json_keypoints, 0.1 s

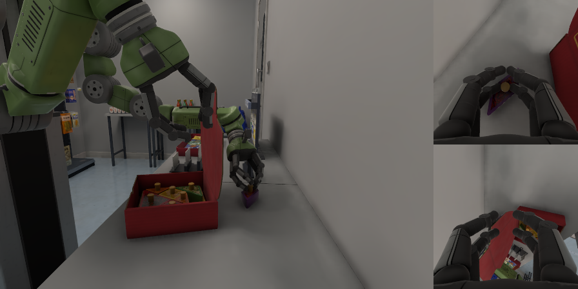R 540 -210 1029, 37 38 -85, -80 -33 -50, 24, tips 18 -20 146, 18 20 147, -18 20 147, -18 -20 146. L 629 73 820, 35 -67 -66, -89 -46 0, 0, tips 18 8 147, 18 -8 147, -18 -16 147, -18 15 148. Base. Camera 654 -579 1083, -19 96 -23, 98 20 1
{"right": {"points": [495.6, -255.1, 1130.8, 558.0, -202.8, 1040.0, 522.9, -217.3, 1018.1], "thumb": [18.4, -19.8, 146.3], "index": [18.4, 20.0, 146.7], "middle": [-18.4, 20.5, 146.5], "ring": [-18.4, -20.3, 146.5]}, "left": {"points": [586.7, 153.4, 898.9, 619.6, 68.7, 819.9, 637.5, 78.0, 819.9], "thumb": [18.4, 8.1, 146.6], "index": [18.4, -8.0, 147.0], "middle": [-18.4, -15.8, 146.7], "ring": [-18.4, 14.6, 147.5]}, "base": [0.0, 0.0, 0.000]}

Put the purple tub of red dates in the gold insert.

{"right": {"points": [495.7, -255.0, 1130.8, 558.1, -202.8, 1039.9, 523.0, -217.3, 1018.1], "index": [18.4, 19.9, 145.9], "middle": [-18.4, 20.6, 147.1], "ring": [-18.4, -20.4, 146.4]}, "left": {"points": [586.7, 153.4, 899.0, 619.5, 68.6, 820.0, 637.6, 78.1, 820.0], "thumb": [18.4, 7.1, 145.6], "index": [18.4, -6.0, 145.0], "middle": [-18.4, -12.8, 145.7], "ring": [-18.4, 9.6, 145.5]}}
